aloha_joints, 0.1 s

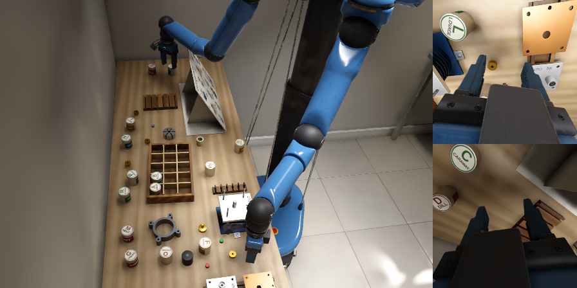R joints 88 20 79 0 -101 84, 96 -684 968, 1 3 -100, -13 99 3, 59. L joints 10 30 59 0 -89 115, 603 307 947, 0 0 -100, 82 57 0, 59. Torso joints 845. Base. Camera 1138 588 2017, -53 -46 -71, -69 72 5
[0.172, 0.523, 1.030, -0.003, -1.551, 2.012, 0.63, 1.540, 0.342, 1.380, 0.006, -1.755, 1.468, 0.63, 0.845, 0.000, 0.000, 0.000]

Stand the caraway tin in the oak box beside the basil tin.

[0.171, 0.523, 1.031, -0.004, -1.552, 2.012, 0.63, 1.615, 0.441, 1.174, 0.004, -1.631, 1.540, 0.63, 0.845, 0.000, 0.000, 0.001]
